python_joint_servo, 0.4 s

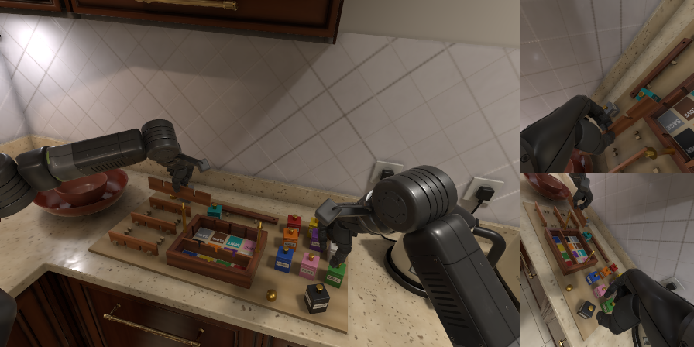R joints 94 62 -49 106 93 -94 15, 445 -278 222, 0 1 -100, 86 50 0, 16, tips 15 25 124, 15 68 126, 6 43 75, -10 40 66, -21 39 60. L joints 108 25 -87 79 63 -88 46, 615 145 162, 2 26 -97, -100 1 -2, 2, tips 15 -37 123, 21 -54 125, 5 -55 125, -10 -40 66, -21 -39 60. Torso joints 275. Base. Camera 46 -227 588, 85 20 -49, 28 -96 8
right.servo_j([1.634, 1.078, -0.858, 1.844, 1.619, -1.635, 0.255])
right.gripper.move(0.016)
right.move_thumb(0.015, 0.025, 0.124)
right.move_index(0.015, 0.068, 0.126)
right.move_middle(0.006, 0.043, 0.075)
right.move_ring(-0.010, 0.040, 0.066)
right.move_little(-0.021, 0.039, 0.060)
left.servo_j([1.883, 0.437, -1.512, 1.375, 1.100, -1.540, 0.807])
left.gripper.move(0.002)
left.move_thumb(0.015, -0.037, 0.123)
left.move_index(0.021, -0.054, 0.125)
left.move_middle(0.005, -0.055, 0.125)
left.move_ring(-0.010, -0.040, 0.066)
left.move_little(-0.021, -0.039, 0.060)
torso.move(0.275)
base.move(0.000, 0.000, 0.000)

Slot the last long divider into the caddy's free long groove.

right.servo_j([1.632, 1.079, -0.859, 1.846, 1.619, -1.633, 0.256])
right.gripper.move(0.015)
right.move_thumb(0.016, 0.026, 0.124)
right.move_index(0.015, 0.069, 0.125)
right.move_ring(-0.010, 0.041, 0.066)
right.move_little(-0.020, 0.039, 0.059)
left.servo_j([1.882, 0.217, -1.546, 1.329, 1.069, -1.577, 0.983])
left.gripper.move(0.000)
left.move_thumb(0.014, -0.042, 0.123)
left.move_index(0.021, -0.053, 0.124)
left.move_middle(0.005, -0.053, 0.124)
left.move_ring(-0.010, -0.041, 0.066)
torso.move(0.276)
